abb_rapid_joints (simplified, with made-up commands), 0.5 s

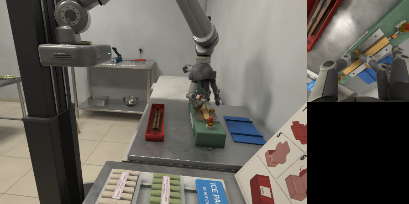R joints -17 45 -20 106 17 39 -73, 589 7 103, 0 0 -100, 73 68 1, 8, tips 0 -18 174, 30 104 173, 0 13 176, -30 97 175. Torso joints 944. Base. Camera 471 -794 366, -9 94 -32, 99 11 3
MoveAbsJ [-16.8,44.9,-20.0,106.1,16.5,38.9,-73.2], v10, fine, tool0;
g_MoveTo 8.0;
Set_thumb [0.0,-18.3,174.2];
Set_index [30.3,103.5,172.7];
Set_middle [0.0,13.0,175.5];
Set_ring [-30.3,97.2,175.4];
Set_torso [944.2];
Set_base [0.0,0.0,0.0];

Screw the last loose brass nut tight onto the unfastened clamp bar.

MoveAbsJ [-29.2,50.0,-36.0,106.4,33.8,45.2,-24.9], v150, fine, tool0;
g_MoveTo 4.3;
Set_thumb [0.0,-17.9,174.2];
Set_index [30.3,98.7,175.1];
Set_middle [0.0,9.7,174.8];
Set_ring [-30.3,94.9,176.2];
Set_base [-0.1,0.0,0.0];
